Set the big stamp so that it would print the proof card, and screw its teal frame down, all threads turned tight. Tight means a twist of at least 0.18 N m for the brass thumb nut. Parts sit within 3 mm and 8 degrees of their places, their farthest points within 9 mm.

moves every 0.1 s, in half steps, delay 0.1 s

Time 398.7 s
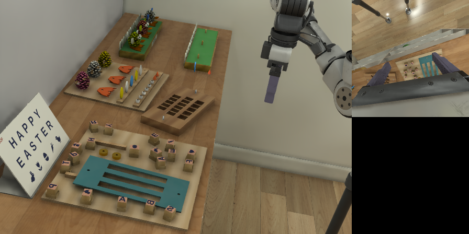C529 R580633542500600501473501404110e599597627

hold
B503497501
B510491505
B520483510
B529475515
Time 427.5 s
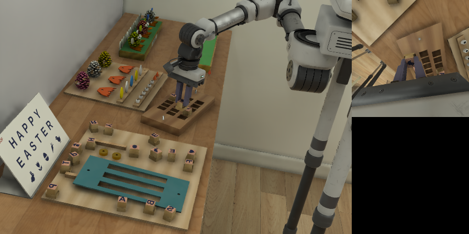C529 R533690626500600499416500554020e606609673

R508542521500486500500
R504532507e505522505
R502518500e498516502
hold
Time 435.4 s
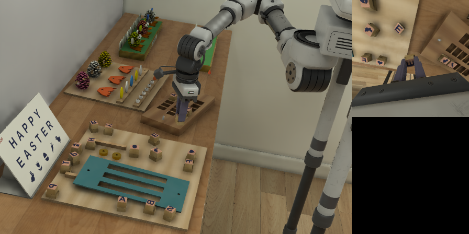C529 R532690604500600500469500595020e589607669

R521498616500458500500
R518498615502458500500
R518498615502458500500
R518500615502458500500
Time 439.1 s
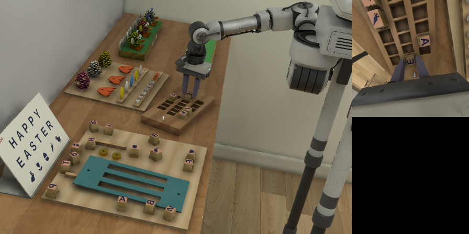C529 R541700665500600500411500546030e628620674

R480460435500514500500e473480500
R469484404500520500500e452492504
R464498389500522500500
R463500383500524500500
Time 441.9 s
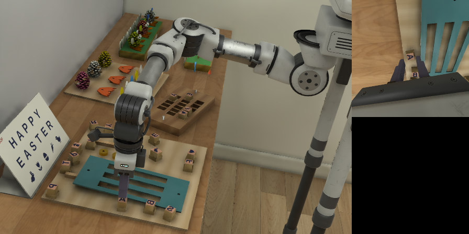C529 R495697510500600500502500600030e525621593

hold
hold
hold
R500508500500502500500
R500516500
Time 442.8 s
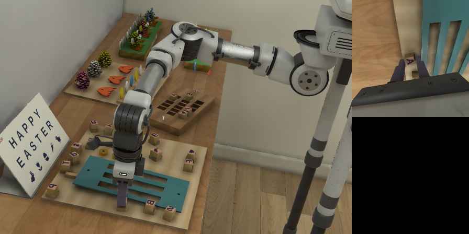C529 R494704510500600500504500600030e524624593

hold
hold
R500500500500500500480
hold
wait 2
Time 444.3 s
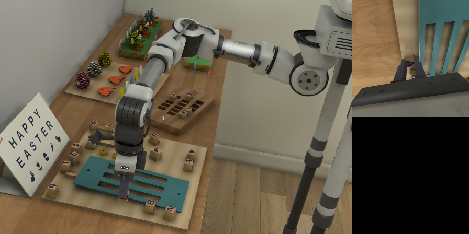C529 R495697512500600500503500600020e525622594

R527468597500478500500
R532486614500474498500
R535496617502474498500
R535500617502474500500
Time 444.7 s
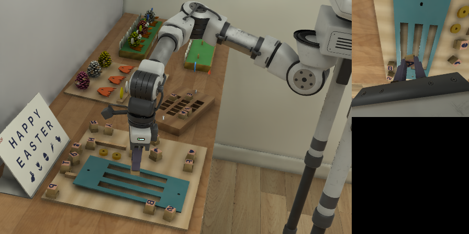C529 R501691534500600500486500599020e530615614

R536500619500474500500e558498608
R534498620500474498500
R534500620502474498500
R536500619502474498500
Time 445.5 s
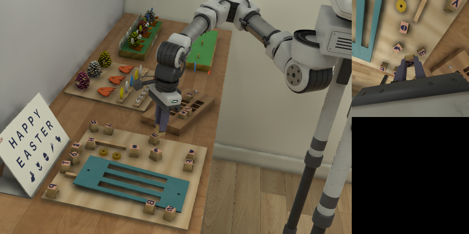C529 R517690585500600500449500586020e563613657

R535498617500474498500
R533498618500474500500
R533500618500474500500
R536500619502474500500
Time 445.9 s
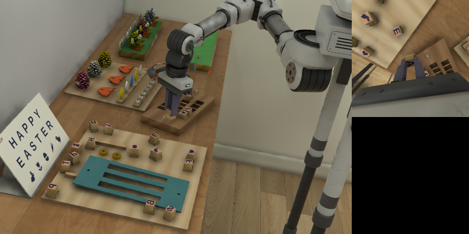C529 R524690611500600499433501574020e587613670

R536498619502474500500
R535498617500474500500
R533500618500474500500
R533500616502476500500e578516502
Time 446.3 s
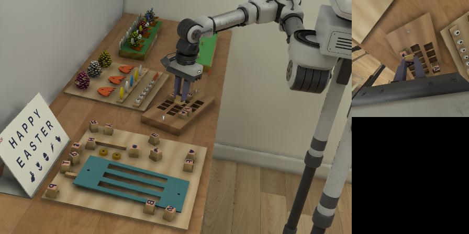C529 R532690637500600499420500560020e610614674

R531502608502476500500
R523520581500480500500
R518538554500488500500
R507542525502494500500
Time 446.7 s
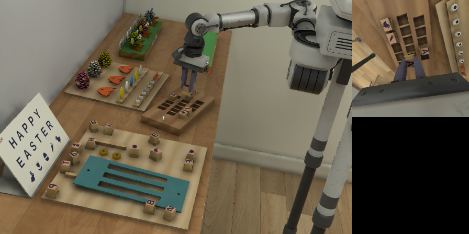C529 R538692657500600499412500547020e625618674

R502534508
R500518498
R500506498
hold
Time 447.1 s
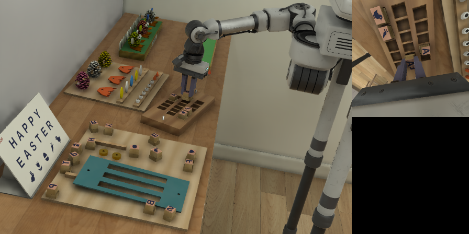C529 R538698659500600500411500545020e626622675

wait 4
R498512500
R498524500
R498526500
R500522500
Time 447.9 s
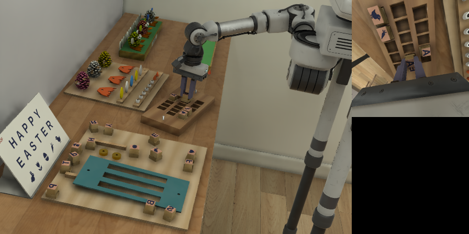C529 R538701659500600500411500545020e625623675

R500514500
R500506500
hold
hold
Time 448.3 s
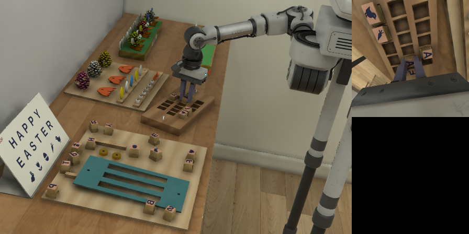C529 R538704659500600500411500545020e624625675

R500502500500500500510
hold
hold
hold
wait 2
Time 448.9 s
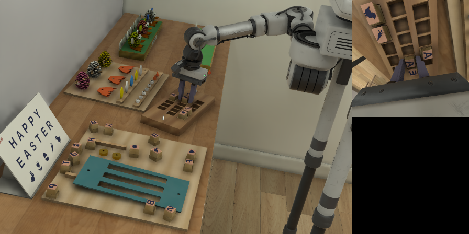C529 R538704659500600500411500545030e624625675

R500492500
R500478500
R498462492500506500500
R493446477500514500500
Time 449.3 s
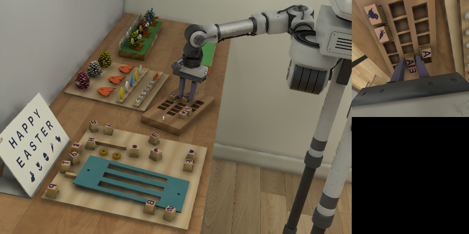C529 R538701659500600500411500546030e625624675

R486450454500526500500
R481474428500542498500
R477494411500552498500
R474502405500556500500
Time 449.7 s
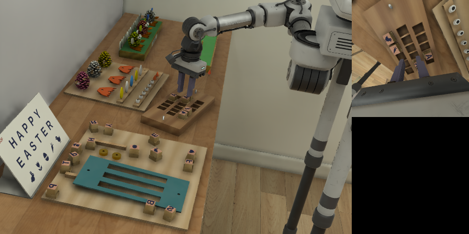C529 R535693647501600500425500566030e620618675

R474502405500556502500
R474500405498556500500
R473500403498556500500
R473500403500558500500
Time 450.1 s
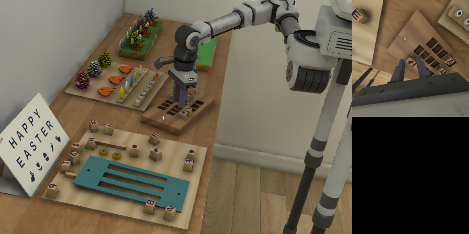C529 R529693626501600500459500591030e605615674

R475500403500558500500e414498481
R473500403500558500500
R473502401500558502500
R472502400500560502500
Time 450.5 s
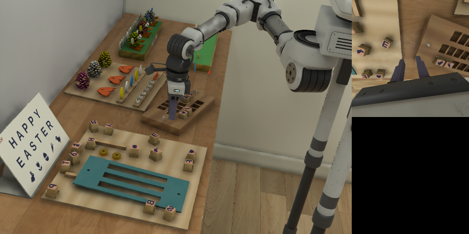C529 R524693605501600500501500600030e586614669

R472500398498560500500
R472500396498562500500
R475502401500560500500
R477504411500552500500
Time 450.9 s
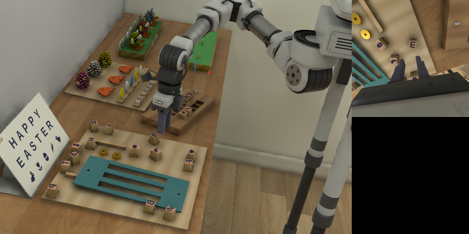C529 R518693583501600500545499589030e565612659

R482510434498538500500
R491520465498522500500
R496520489
R500510498500502500500
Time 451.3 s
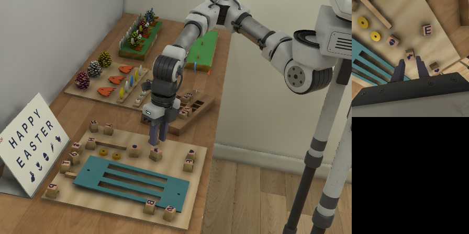C529 R515697571501600500565499576030e553613649

hold
hold
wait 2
R500508500
R500518500500498502500
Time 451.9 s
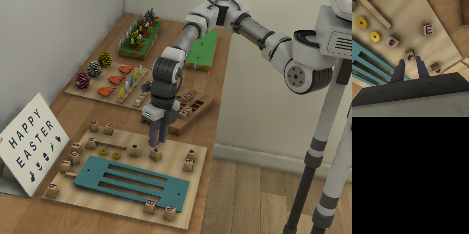C529 R515697571501600500565499576030e552614649

R500528500
R500534500
R500530500
R500522500
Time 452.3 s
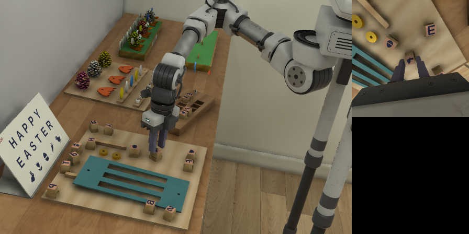C529 R515703571500600500565500576030e551616649

hold
R500502500
R500500500500500500480
hold
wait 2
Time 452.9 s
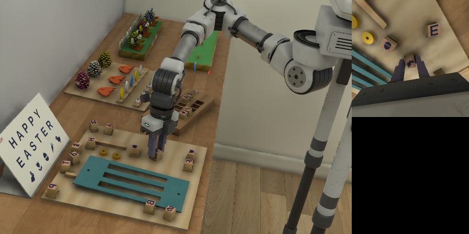C529 R515705571500600500565500576030e551618648

hold
hold
hold
hold
R500486500
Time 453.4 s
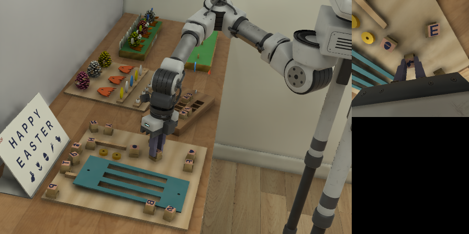C529 R515705571500600500565500576020e551618648

R500470502500498500500
R505448513500492500500e522478516
R513434530500482500500e538472527
R525444562500466500500
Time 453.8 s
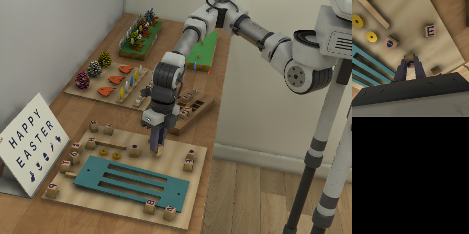C529 R515699572500600500563500578020e553615650

R537466588500450498500
R542484601500442498500
R540494602500442500500
R540500600502442500500
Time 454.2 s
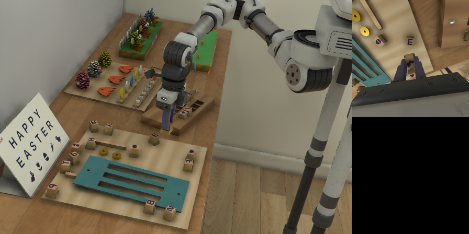C529 R522691589500600500533500594020e571611662

R539500598502444500500
R538498594500444500500
R538498592500446500500
R538500592502446498500
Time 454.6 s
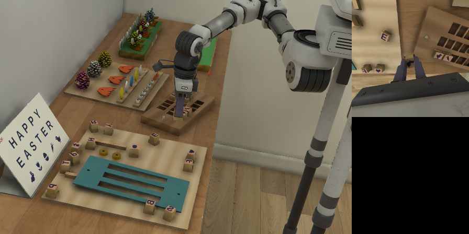C529 R531690610500600500491500600020e595612671

R538500590502446498500e593518513
R537498588500448500500e593518507
R537498588500448500500
R535498589500448500500
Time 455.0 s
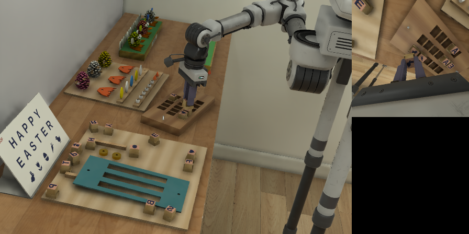C529 R539690630500600500453501588020e616615674

R535498589500448500500
R535500589502448500500
R534504585502452500500
R527520568500462500500
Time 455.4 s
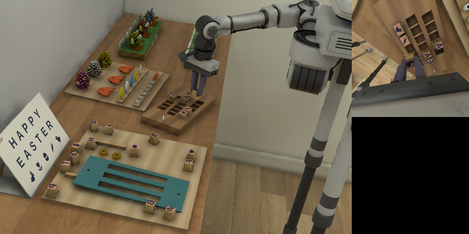C529 R546690649500600499423500564020e633618673

R518538545500472500500
R509542523502484500500
R504534507
R500518500
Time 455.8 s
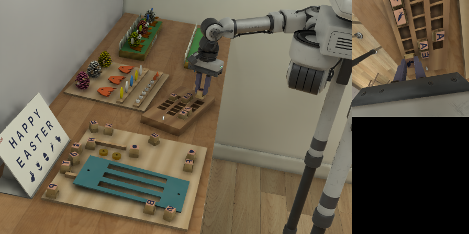C529 R550696660500600500411500546020e639622672

hold
hold
hold
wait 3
R500512500
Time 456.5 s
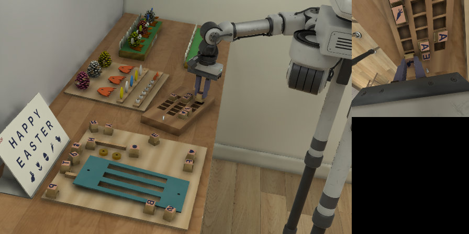C529 R550698660500600500411500545020e639623672

R500524500
R500526500
R500522500
R502514500
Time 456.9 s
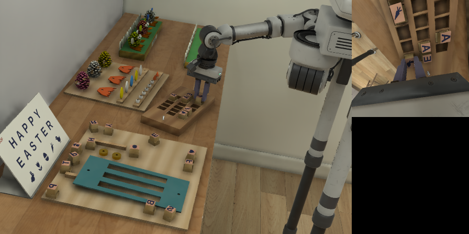C529 R550702660500600500411500545020e638625672

hold
R502502500
hold
R500500500500500500500
hold
hold
hold
R500500500500500500510
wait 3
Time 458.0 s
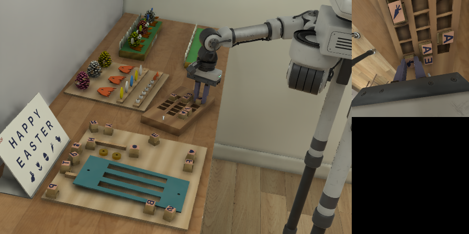C529 R550704660499600500411500545020e638626673

hold
hold
hold
R500490500500500498500
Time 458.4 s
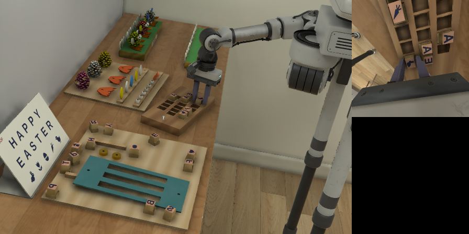C529 R550704660499600500411500545030e638626673

R500478500
R496460491500504500500
R489446478500508500500
R472456453500516500500
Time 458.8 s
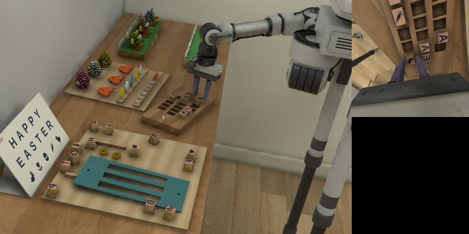C529 R550697658500600500412500547030e638623672

R454478426500526500500
R444494408500532500500
R440500400500534500500
R440502398500536500500
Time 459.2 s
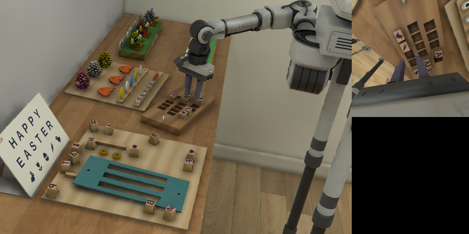C529 R540693642500600500423500564030e625619674

R439502396500538500500
R437500397498538500500
R437500397498536500500
R440500398500536502500e384508474
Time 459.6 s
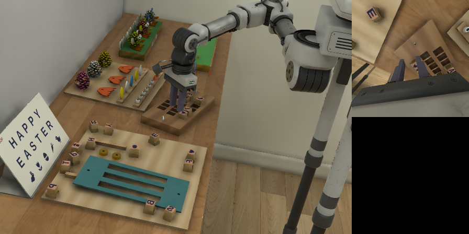C529 R527693620501600500444501583030e600618674

R440502398500536502500e386508465
R439502396498536500500
R439500396498538500500
R440500398500538500500
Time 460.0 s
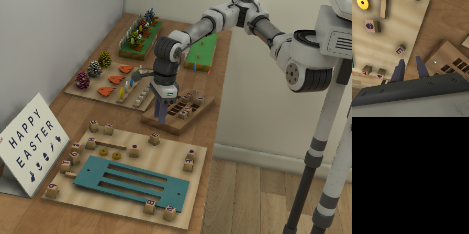C529 R513693597501600500468500595030e574619666

R440500400500536502500
R446502411500530502500
R456506428500526502500
R472514453498518500500
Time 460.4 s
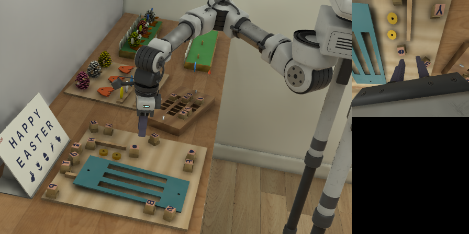C529 R501694577501600501493499600030e553619651

R488522480
R497516495
R500506500500500502500
hold
